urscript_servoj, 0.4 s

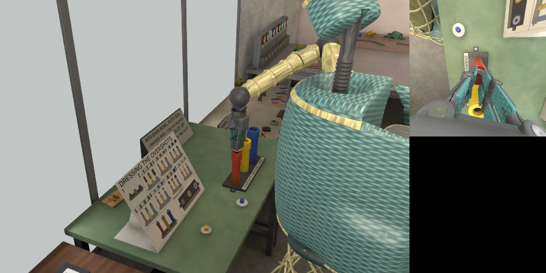R joints 111 63 55 133 -94 -72 -17, 530 -265 219, 0 -1 -100, 100 -9 0, 14. Torso joints 829. Base. Camera -238 1031 1064, 52 -71 -47, -81 -59 0
servoj([1.9387, 1.0958, 0.9601, 2.3211, -1.6474, -1.2604, -0.2951])
rq_move(222)
set_torso([0.829])
set_base([0.000, 0.000, 0.0000])

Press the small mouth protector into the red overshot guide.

servoj([1.9207, 1.0894, 0.9424, 2.3147, -1.6758, -1.2379, -0.2893])
rq_move(238)
set_base([0.000, 0.000, 0.0004])
